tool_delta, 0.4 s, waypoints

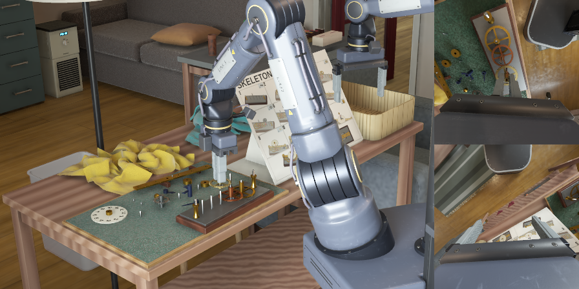R 341 584 1760, 0 100 0, -96 0 -28, 110. L -20 724 1594, -1 100 0, 42 0 -91, 10. Base. Camera 1632, -1 37 93, 100 4 0

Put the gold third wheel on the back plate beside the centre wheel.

R500500500500500500500 L500500512500500500490 B500500500
